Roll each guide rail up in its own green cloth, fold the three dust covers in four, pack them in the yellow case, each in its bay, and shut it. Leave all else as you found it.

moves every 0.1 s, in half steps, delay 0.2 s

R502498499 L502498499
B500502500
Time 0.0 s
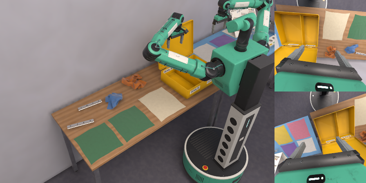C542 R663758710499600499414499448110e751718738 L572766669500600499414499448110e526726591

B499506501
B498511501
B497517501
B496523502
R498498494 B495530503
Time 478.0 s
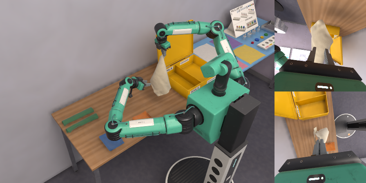C542 R550761633517598512560500420002e633717639 L522807610570546554439500579030e469789489

hold
hold
hold
hold
hold
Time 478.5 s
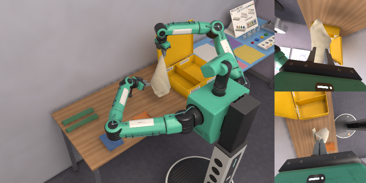C542 R550761633517598512560500420002e633717639 L522807610570546554439500579030e469789489

hold
hold
hold
hold
hold
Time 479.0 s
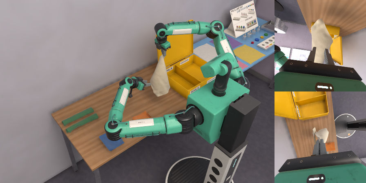C542 R550761633517598512560500420002e633717639 L522807610570546554439500579030e469789489

hold
hold
hold
hold
hold
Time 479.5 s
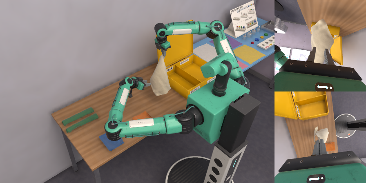C542 R550761633517598512560500420002e633717639 L522807610570546554439500579030e469789489

hold
hold
hold
hold
hold
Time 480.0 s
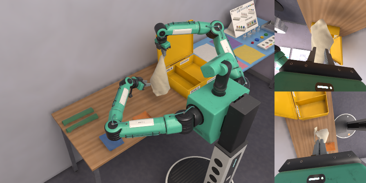C542 R550761633517598512560500420002e633717639 L522807610570546554439500579030e469789489

hold
hold
hold
hold
hold
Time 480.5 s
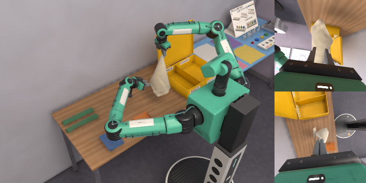C542 R550761633517598512560500420002e633717639 L522807610570546554439500579030e469789489

hold
hold
hold
hold
R505498496500486500500 L499496496500502500500
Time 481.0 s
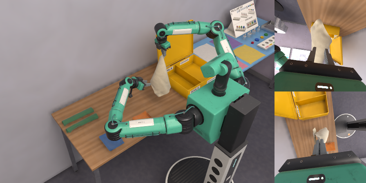C542 R550761633517598512560500420002e633717639 L522807610570546554439500579030e469789489

R505498493497472500500 L493496492500504500500
R503498492496468501500 L493496492500506500500
R502500493497468503500e502506506 L493496492500506500500
R502498493498468501500 L495494494500506500500
R503496492498468501500 L496494493
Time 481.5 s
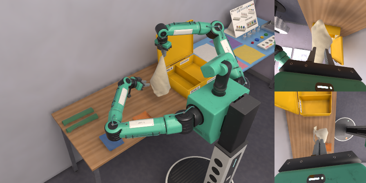C542 R550761632513598514577499436002e634718641 L520807609573546551442500582030e469790489

R503498492498468501500 L496494493500504500500
R503498492497466500500 L495494494500506500500
R502498493496466501500 L496494495500506500500
R502500493497468503500e504506507 L496496495500504500500
R503498492498468501500 L496494495500504500500
